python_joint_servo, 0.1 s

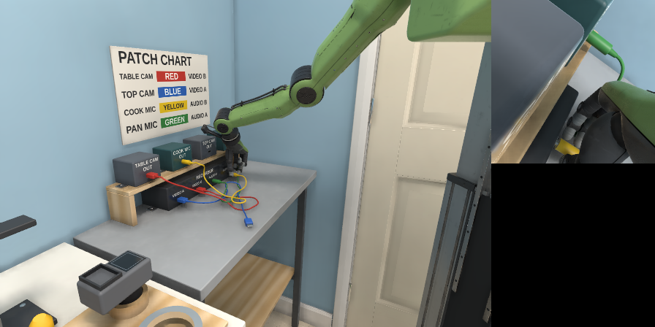R joints 25 33 41 -76 104, 420 -560 829, 8 9 -99, -51 -85 -12, 17, tips 15 31 124, 24 63 125, 6 62 125, -10 41 63. Torso joints 850. Base. Camera 430 461 1174, -5 -96 -29, -100 5 -1
arm.servo_j([0.429, 0.573, 0.713, -1.334, 1.821])
arm.gripper.move(0.017)
arm.move_thumb(0.015, 0.031, 0.124)
arm.move_index(0.024, 0.063, 0.125)
arm.move_middle(0.006, 0.062, 0.125)
arm.move_ring(-0.010, 0.041, 0.063)
torso.move(0.850)
base.move(0.000, 0.000, 0.000)

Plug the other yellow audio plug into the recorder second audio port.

arm.servo_j([0.429, 0.574, 0.712, -1.333, 1.820])
arm.gripper.move(0.021)
arm.move_thumb(0.015, 0.030, 0.124)
arm.move_index(0.024, 0.064, 0.125)
arm.move_middle(0.006, 0.066, 0.125)
arm.move_ring(-0.010, 0.040, 0.065)
